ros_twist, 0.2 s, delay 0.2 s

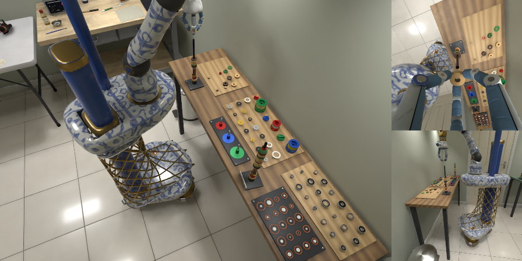R 405 62 1134, -1 1 -100, 43 -90 -1, 25, tips 0 -19 146, 19 10 147, -18 10 147. Base. Camera -251 -774 1760, 37 46 -81, 77 -63 -1

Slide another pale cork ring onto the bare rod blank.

twist: {linear: {x: 0.005, y: 0.001, z: -0.060}, angular: {x: 0.00, y: 0.00, z: 0.00}}
gripper: {position: 0.011}
thumb: {thumb_x: 0.000, thumb_y: 0.000, thumb_z: 0.000}
index: {index_x: 0.000, index_y: 0.000, index_z: 0.000}
middle: {middle_x: 0.000, middle_y: 0.000, middle_z: 0.000}
cmd_vel: {linear: {x: 0.000, y: 0.000}, angular: {z: 0.00}}
